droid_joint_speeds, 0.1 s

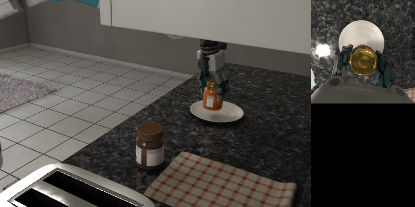R joints 13 68 107 8 78 145, 926 -163 106, 23 9 -97, 36 -93 0, 69. Torso joints 215. Camera 438 -1158 533, 24 88 -40, 97 -25 2

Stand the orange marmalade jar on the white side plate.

[-0.05, 0.18, -0.16, -0.01, -0.01, 0.05, 0.50, 0.000]
